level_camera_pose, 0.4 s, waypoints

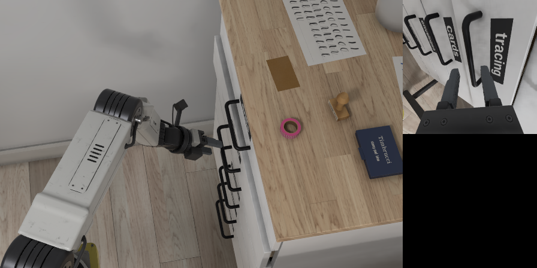R 49 1454 720, 76 63 13, 62 -78 11, 31. Camera 1517, 1 89 46, 100 -1 0
R512863430576563513562422511031

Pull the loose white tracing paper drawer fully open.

R519869431576563513563423509031
